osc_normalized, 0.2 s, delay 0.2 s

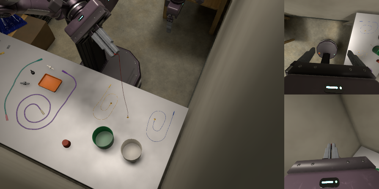R 435 -516 690, 88 -35 -33, -48 -71 -52, 3. L 475 -76 371, 0 0 -100, 0 -100 0, 110. Camera 647 -817 1208, -17 39 -91, 91 41 1

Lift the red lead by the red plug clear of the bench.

[0.058, -0.097, 0.089, -0.033, -0.054, -0.034, 1.00, 0.000, 0.000, 0.000, 0.000, 0.000, 0.000, -1.00]
